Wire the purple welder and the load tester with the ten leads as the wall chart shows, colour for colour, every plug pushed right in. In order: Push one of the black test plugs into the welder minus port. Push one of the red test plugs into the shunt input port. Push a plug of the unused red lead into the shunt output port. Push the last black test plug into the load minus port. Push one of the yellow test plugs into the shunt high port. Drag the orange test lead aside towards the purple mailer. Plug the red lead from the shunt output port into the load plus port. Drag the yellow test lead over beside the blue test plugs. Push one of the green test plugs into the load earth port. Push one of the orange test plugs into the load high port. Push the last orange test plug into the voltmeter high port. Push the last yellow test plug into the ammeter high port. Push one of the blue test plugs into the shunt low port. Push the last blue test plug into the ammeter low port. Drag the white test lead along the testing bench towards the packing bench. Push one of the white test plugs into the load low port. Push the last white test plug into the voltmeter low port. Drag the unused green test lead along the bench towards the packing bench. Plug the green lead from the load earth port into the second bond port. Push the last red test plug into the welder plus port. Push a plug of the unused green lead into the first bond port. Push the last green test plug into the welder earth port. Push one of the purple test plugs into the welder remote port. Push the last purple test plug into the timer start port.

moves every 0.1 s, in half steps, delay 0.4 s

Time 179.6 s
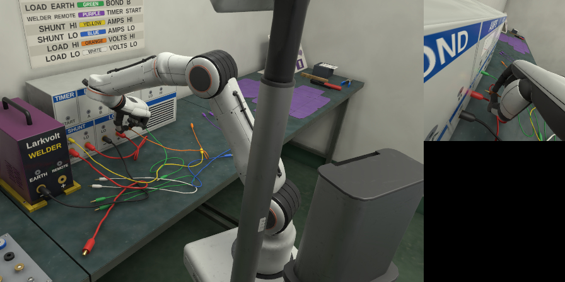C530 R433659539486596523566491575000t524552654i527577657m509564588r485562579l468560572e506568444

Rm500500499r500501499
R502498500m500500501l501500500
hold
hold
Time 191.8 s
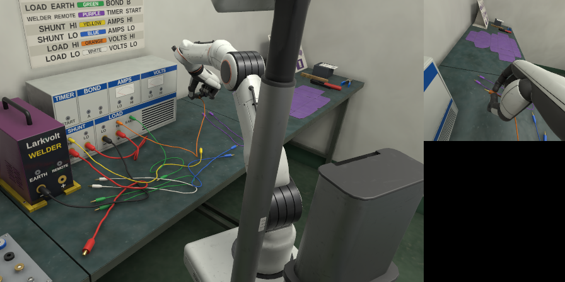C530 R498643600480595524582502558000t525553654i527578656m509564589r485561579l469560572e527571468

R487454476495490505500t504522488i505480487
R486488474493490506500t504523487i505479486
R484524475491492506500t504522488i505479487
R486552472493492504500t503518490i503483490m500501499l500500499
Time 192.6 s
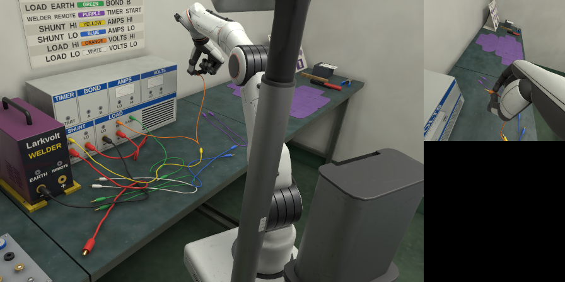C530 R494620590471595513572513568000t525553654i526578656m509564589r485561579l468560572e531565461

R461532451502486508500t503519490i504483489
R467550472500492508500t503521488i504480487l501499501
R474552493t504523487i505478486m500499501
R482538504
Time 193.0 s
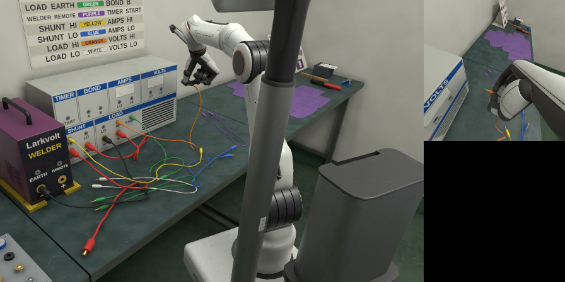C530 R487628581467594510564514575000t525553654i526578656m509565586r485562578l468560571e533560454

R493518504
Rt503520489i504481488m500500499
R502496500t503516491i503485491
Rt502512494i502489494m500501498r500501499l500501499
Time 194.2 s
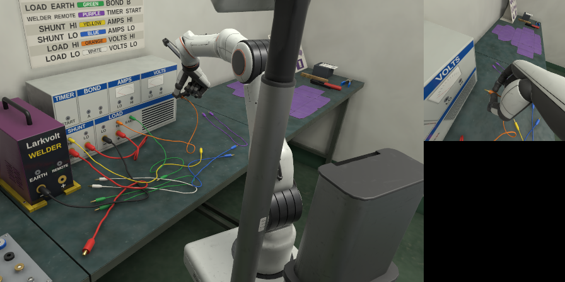C530 R479639577462592508560517578000t525553654i526578656m509564588r486562578l468560571e533559451

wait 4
R486498509500498500500
R470500521
R459502529
R458502532502500502500t502513493i502488493r500500501l501500501
R461500529502498502500t502515492i502486492
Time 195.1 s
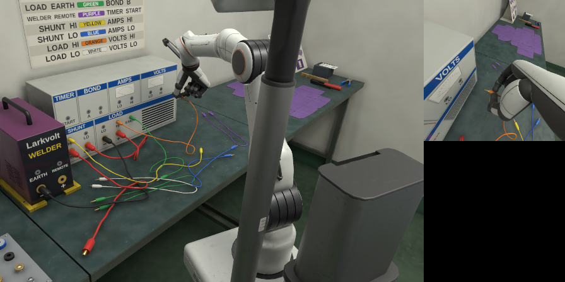C530 R479639577462592508560517578000t525553654i527578656m509564589r486562578l469560571e533559451

R468500521t503517491i503484490
R477498515t503520489i504482488
R486498511i504482489
R495498505t502515492i501486491m500501498r499501498l500501499
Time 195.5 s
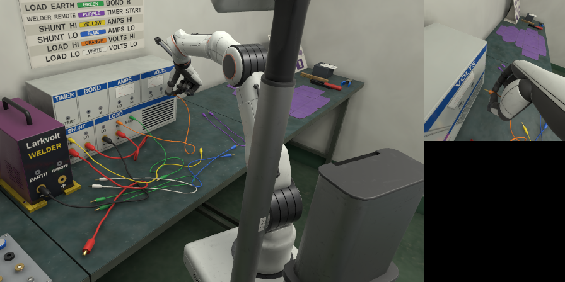C530 R470640584462592508559517579000t525553654i526578656m509564589r486562579l469560572e528564458

R500496500t502511495i502490494
Rt502510495i502491495m500500499l500500499
Rm500499501l501499500
Rr500499500l501499501
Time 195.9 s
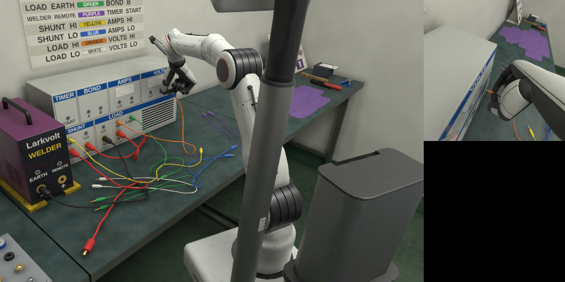C530 R465640587462592508558517579000t525553654i526578656m509564589r486562580l469560572e524568463

hold
hold
hold
R500496500
R495496503
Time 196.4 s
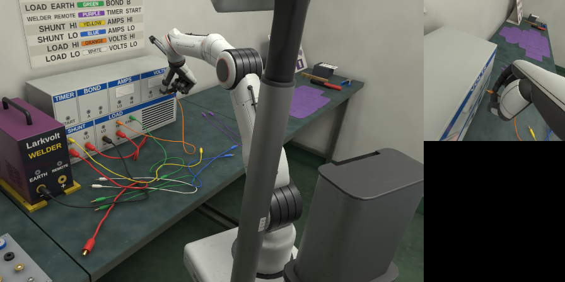C530 R465640587462592508558517579000t525553654i527578656m509564588r485561579l468559571e524568463

R493496504
R493498506
R493498506
R493498506
R495498503
R498498500i502490495m500500501
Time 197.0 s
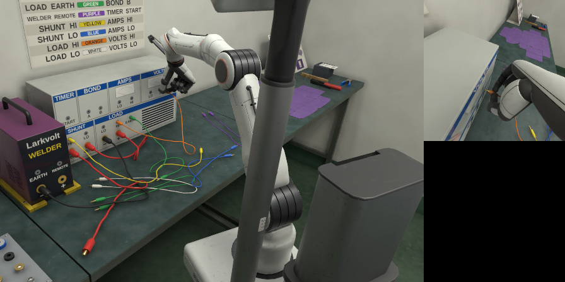C530 R464639588462592508558517579000t525553654i527578656m509564588r485561579l468559572e523569463

hold
hold
R500496498t502513493i502487492r500500501
Rt502517491i502484490
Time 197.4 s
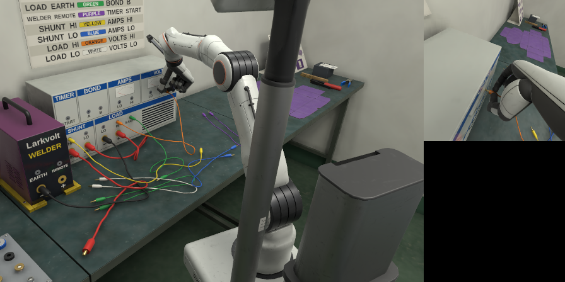C530 R462639590462592508558517579000t525553654i526578656m509564588r485561579l468559572e522571465

R496496501t503519489i503481488
R493496504t503521488i502479486
R488496503500500502500t504522487i500476483
R491496504500502500500i503477484
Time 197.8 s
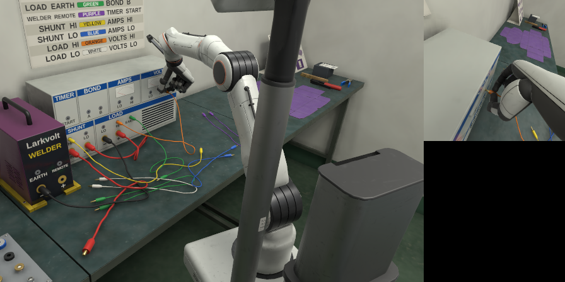C530 R462639590462592508558517579000t525553654i527578657m509564589r485561579l468559572e522571465

R491498506500504500500i504477485
R489498506500506500500
R491498506500508498500
R489498506500508498500
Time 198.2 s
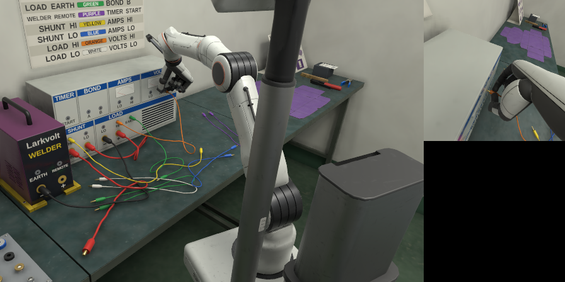C530 R461639590461592508559518579000t523554654i527579657m509564589r485561580l468559572e522572466

R488500509500508498500
R488500509500508498500
hold
hold
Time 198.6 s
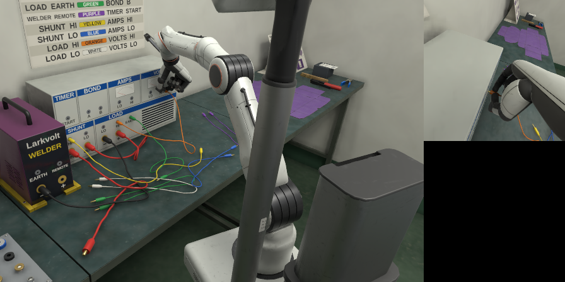C530 R460639591463592510563518576000t522554654i527579657m509564589r485561580l468559572e520574468

hold
R490500508500500500500
R488500509500502500500
R486500509500504500500
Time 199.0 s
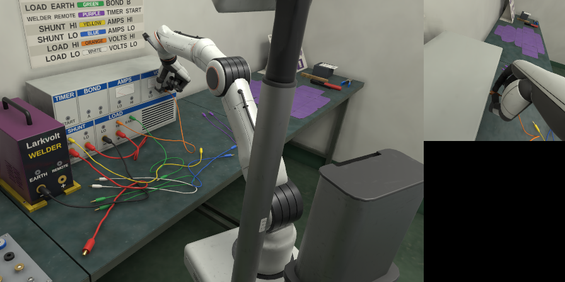C530 R460639592464593511567517572000t521554653i526578657m509564589r485561580l468559572e518576469

R491502506500504498500
R491502506
hold
hold
R495502505500492500500t505515493i503484491
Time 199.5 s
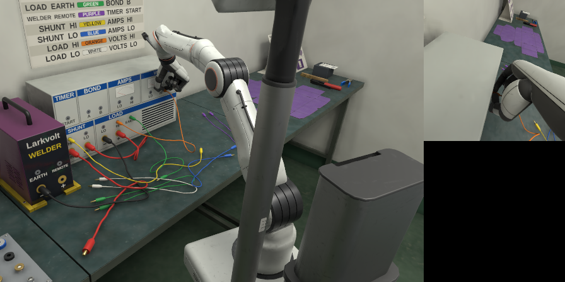C530 R459639592464592512568517571000t520554653i527578657m509564589r485561580l468559572e517577470

R498502502500486502500t501504498i500496498
R500502500500484502500t499499500i499501500
R502502498502484502500t499498500
R503502497502490502500t500497500i499502500
R507498494500494500500t500497500i499503500
